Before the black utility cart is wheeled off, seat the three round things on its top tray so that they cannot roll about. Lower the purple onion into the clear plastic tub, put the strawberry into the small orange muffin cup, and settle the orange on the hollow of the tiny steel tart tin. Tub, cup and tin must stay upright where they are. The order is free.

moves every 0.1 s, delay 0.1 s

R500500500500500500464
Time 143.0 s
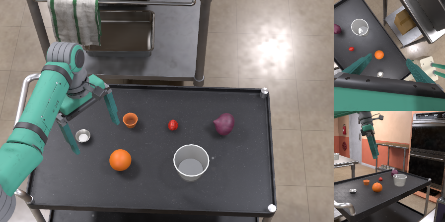C559 R451836433517595476427496432128e405769360

R501506501500497499500
R502516503499493497500
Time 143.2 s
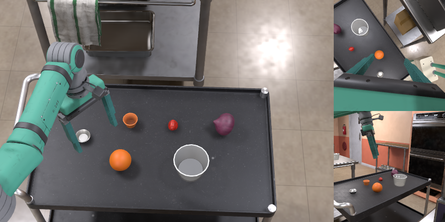C559 R451837433518595476428496430092e405769359

R504524506498489495500
R504529507498486494500
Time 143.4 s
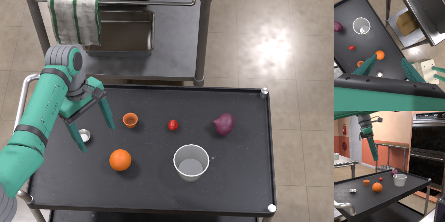C559 R452842434524594476434497425092e406772359

R504530507498484493500e500514495
R504528507498483492500e499512494
